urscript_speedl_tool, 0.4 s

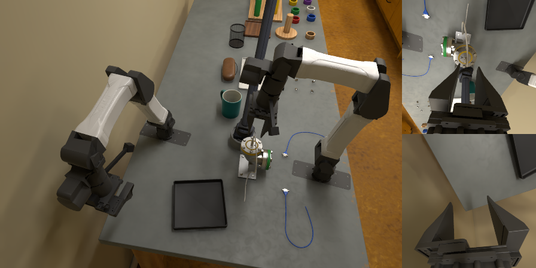R -243 767 432, 5 100 0, 94 -5 -33, 75. L 168 677 583, -15 99 2, -97 -15 17, 37. Camera 882, 0 76 65, 100 0 0

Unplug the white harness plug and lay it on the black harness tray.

speedl(in_tool([0.000, 0.000, 0.000, 0.00, 0.00, 0.00]), a=5) # right
rq_move(0) # right
speedl(in_tool([-0.026, -0.002, 0.065, 0.27, -0.01, 0.00]), a=5) # left
rq_move(143) # left
